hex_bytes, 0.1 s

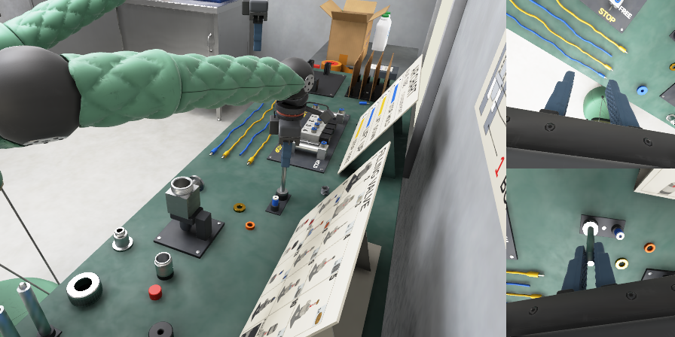R 94 478 755, 0 100 0, -4 0 -100, 11. L 21 276 1044, 0 100 0, -4 0 -100, 42. Camera 1378, 2 56 83, 100 -3 0

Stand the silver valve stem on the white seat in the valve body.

8038007E0800800800FFF81481B8188008008009E5
